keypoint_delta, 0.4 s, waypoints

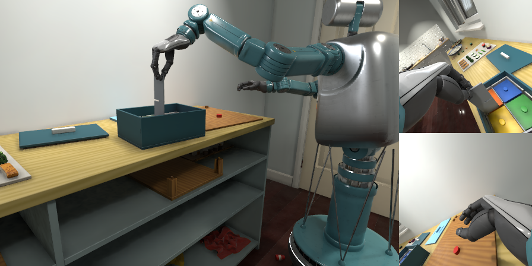R 225 122 1333, -77 17 -61, -62 0 79, 19, tips 15 30 124, 24 63 126, 6 63 125. L -124 44 835, -18 98 4, 73 11 68, 0, tips 15 -40 124, 24 -51 126, 6 -52 125. Base. Camera 1068, 1 27 96, 100 -2 0

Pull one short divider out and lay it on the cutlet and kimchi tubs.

R500500500t500500500i500500500 L500519500t509453466i491527484m497525483 B500500500
